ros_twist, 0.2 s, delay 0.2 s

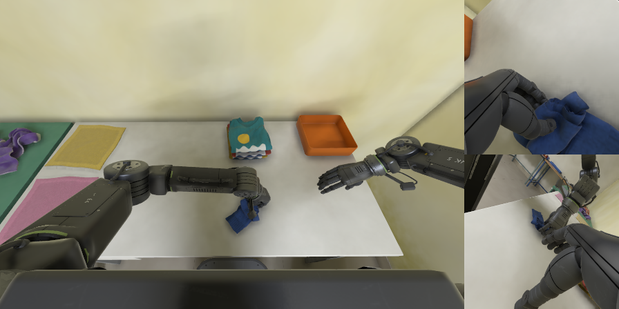R 364 -343 892, -3 17 -98, -17 97 17, 81, tips 13 -11 103, 18 89 104, 3 90 105, -10 90 102, -24 88 86. L 340 -85 798, -9 26 -96, -30 92 27, 17, tips 12 -22 104, 18 -52 106, 4 -51 105, -10 -53 102, -24 -52 92. Base. Head 0 54. Camera 126 -2 1424, 58 0 -81, 0 -100 0

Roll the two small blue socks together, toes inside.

right_twist: {linear: {x: 0.000, y: 0.000, z: 0.000}, angular: {x: 0.00, y: 0.00, z: 0.00}}
right_gripper: {position: 0.081}
right_thumb: {thumb_x: 0.000, thumb_y: 0.000, thumb_z: 0.000}
right_index: {index_x: 0.000, index_y: 0.000, index_z: 0.000}
right_middle: {middle_x: 0.000, middle_y: 0.000, middle_z: 0.000}
right_ring: {ring_x: 0.000, ring_y: 0.000, ring_z: 0.000}
right_little: {little_x: 0.000, little_y: 0.000, little_z: 0.000}
left_twist: {linear: {x: -0.004, y: 0.001, z: -0.003}, angular: {x: 0.00, y: 0.00, z: 0.00}}
left_gripper: {position: 0.000}
left_thumb: {thumb_x: 0.000, thumb_y: -0.007, thumb_z: 0.000}
left_index: {index_x: 0.000, index_y: 0.015, index_z: -0.003}
left_middle: {middle_x: 0.000, middle_y: 0.017, middle_z: -0.004}
left_ring: {ring_x: 0.000, ring_y: 0.016, ring_z: 0.000}
left_little: {little_x: 0.004, little_y: 0.015, little_z: 0.000}
cmd_vel: {linear: {x: 0.000, y: 0.000}, angular: {z: 0.00}}
head: {pan: 0.00, tilt: 0.00}
